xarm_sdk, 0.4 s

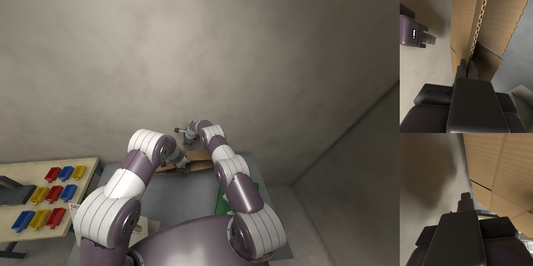R 675 -84 260, 30 33 -89, -95 17 -26, 0. L 506 -48 303, 49 -9 -87, -85 16 -50, 7. Base. Camera 22 -22 1051, 66 -18 -73, -26 -97 0
right.set_servo_cartesian([675.2, -84.3, 260.1, -164.1, 21.5, -94.3])
right.set_gripper_position(0)
left.set_servo_cartesian([505.7, -47.7, 303.4, -149.9, 0.2, -100.6])
left.set_gripper_position(64)
base.move(0.0, 0.0, 0.0)

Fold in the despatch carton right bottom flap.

right.set_servo_cartesian([675.1, -84.2, 267.3, -164.0, 21.5, -94.3])
right.set_gripper_position(2)
left.set_servo_cartesian([506.0, -48.1, 311.1, -149.8, 0.3, -100.5])
left.set_gripper_position(0)
